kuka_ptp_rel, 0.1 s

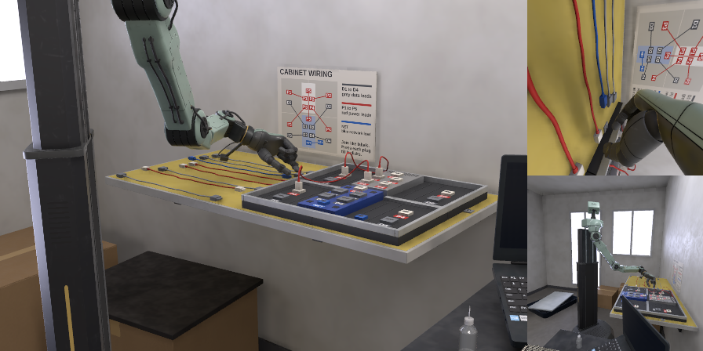R joints -68 30 59 -62 -74 16, 502 487 45, 56 -60 -58, 73 68 0, 15, tips 20 32 149, 20 80 150, 8 52 89, -13 48 80. Torso joints 731. Base. Camera 111 -1481 531, 15 96 -24, 99 -16 -2

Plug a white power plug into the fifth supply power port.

PTP_REL {A1 0.27, A2 -0.32, A3 0.23, A4 0.02, A5 0.28, A6 -0.05}
GRIP(15.5)
